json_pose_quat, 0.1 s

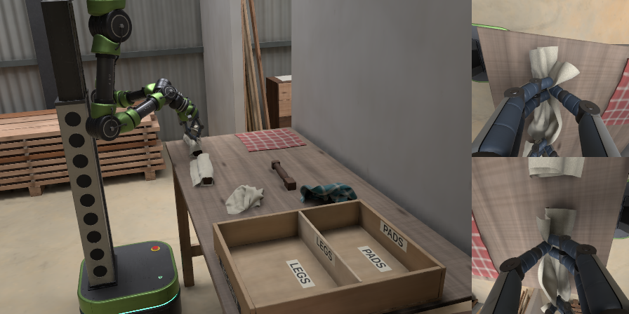R 388 -74 82, 20 0 -98, -98 0 -20, 0, tips 0 -8 146, 12 4 147, -12 3 147. L 387 80 83, 20 0 -98, 98 0 20, 0, tips 0 7 146, 12 -5 147, -12 -5 147. Base. Camera 104 -1969 685, 23 91 -35, 97 -26 -4
{"right": {"position": [0.388, -0.074, 0.082], "rotation": [0.071, -0.704, 0.703, -0.072], "gripper": 0.000, "thumb": [0.000, -0.008, 0.146], "index": [0.012, 0.004, 0.147], "middle": [-0.012, 0.003, 0.147]}, "left": {"position": [0.387, 0.080, 0.083], "rotation": [0.071, 0.703, 0.704, 0.071], "gripper": 0.000, "thumb": [0.000, 0.007, 0.146], "index": [0.012, -0.005, 0.147], "middle": [-0.012, -0.005, 0.147]}, "base": [0.000, 0.000, 0.000]}

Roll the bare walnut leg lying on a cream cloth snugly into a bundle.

{"right": {"position": [0.378, -0.074, 0.080], "rotation": [0.095, -0.701, 0.700, -0.097], "thumb": [0.000, 0.001, 0.142], "index": [0.012, -0.002, 0.144], "middle": [-0.012, -0.004, 0.145]}, "left": {"position": [0.377, 0.081, 0.080], "rotation": [0.096, 0.700, 0.701, 0.095], "thumb": [0.000, -0.002, 0.142], "index": [0.012, 0.003, 0.144], "middle": [-0.012, 0.002, 0.144]}}
